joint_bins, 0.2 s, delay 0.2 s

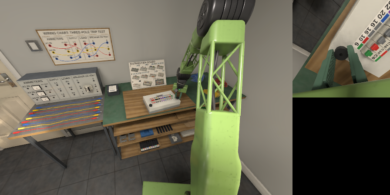R joints 3 34 111 1 35 -164, 783 -38 95, -1 1 -100, 34 94 1, 27. Torso joints 581. Base. Head 3 38. Camera 26 199 694, 78 4 -62, 6 -100 0

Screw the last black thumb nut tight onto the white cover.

128 129 128 127 126 128 41 128 128 128 128 128 128
